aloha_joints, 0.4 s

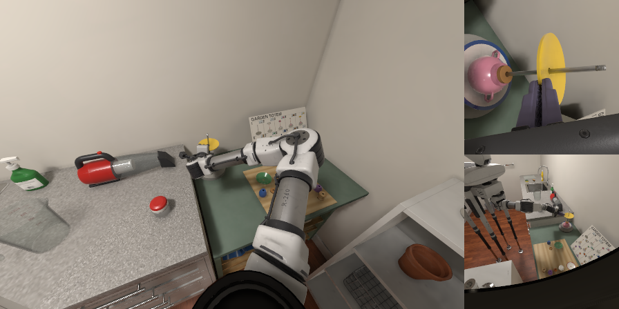R joints 18 105 -115 113 20 -69 -156, 817 287 196, 90 21 -38, 38 7 92, 4. Torso joints 670. Base. Head 14 40. Camera 253 20 691, 74 18 -65, 23 -97 0
[0.314, 1.832, -2.003, 1.974, 0.352, -1.206, -2.726, 0.03, 0.670, 0.000, 0.000, 0.000, 0.236, 0.704]

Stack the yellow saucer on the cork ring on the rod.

[0.274, 1.715, -2.099, 1.915, 0.217, -1.220, -2.666, 0.00, 0.670, 0.000, 0.000, 0.000, 0.236, 0.704]
